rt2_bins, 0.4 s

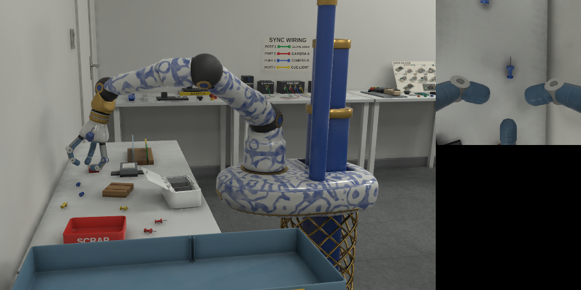R 641 -25 59, 31 -1 -95, 73 -64 25, 38, tips 0 -29 132, 23 13 132, -23 13 132. Base. Camera 594 1426 451, -25 -94 -22, -97 25 1

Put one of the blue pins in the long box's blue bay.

0 138 128 108 128 165 148 210 128 131 129 128 128 132 127 128 132 128 128 128
